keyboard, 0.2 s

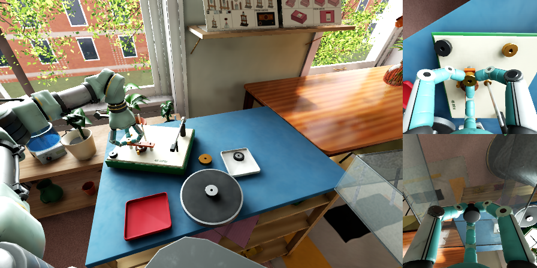R 455 234 119, 0 100 0, -91 0 41, 15, tips 0 -13 144, 14 10 144, -13 10 145. L -284 457 529, 0 100 0, -39 0 92, 20, tips 0 18 132, 16 -9 132, -16 -9 132. Base. Head 24 38. Camera 535, 0 62 79, 100 0 0

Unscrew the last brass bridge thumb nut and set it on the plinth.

R> z27 L> q17 x15 thumb 0 4 2 index 6 -3 4 middle -5 -3 3
